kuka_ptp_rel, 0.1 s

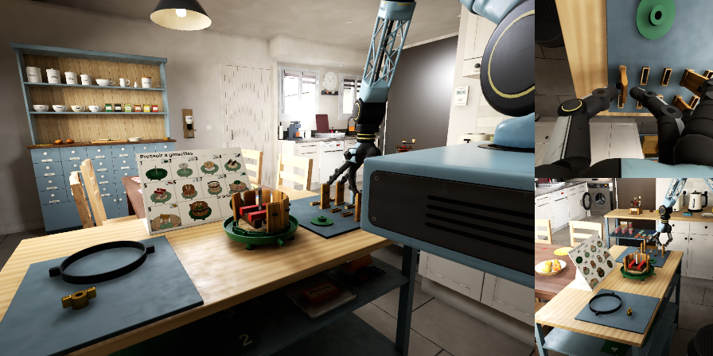R joints 37 40 3 113 -1 25 -30, 566 -344 120, 5 0 -100, 100 -7 5, 20, tips 0 -23 176, 30 124 157, 0 21 178, -30 119 162. Torso joints 610. Camera 8 475 360, 79 -58 -19, -59 -81 -2

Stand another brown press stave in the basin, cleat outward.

PTP_REL {A1 -0.14, A2 0.24, A3 -0.15, A4 -0.07, A5 0.18, A6 -0.05, A7 0.37}
GRIP(11.3)
SET_thumb({thumb_x 0.0, thumb_y 1.1, thumb_z 0.0})
SET_middle({middle_x 0.0, middle_y -1.1, middle_z 0.0})
